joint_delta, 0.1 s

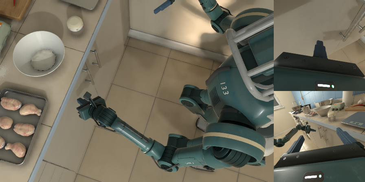R joints 17 31 22 114 -84 77 -37, 472 -263 976, 57 81 -12, 82 -58 0, 110. L joints 26 10 -13 89 22 -58 150, 639 156 742, 77 -28 -58, -53 -79 -32, 0. Torso joints 260. Camera 283 441 1902, 11 -33 -94, -95 -31 0

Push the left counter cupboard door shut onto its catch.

L509496501483499508497500
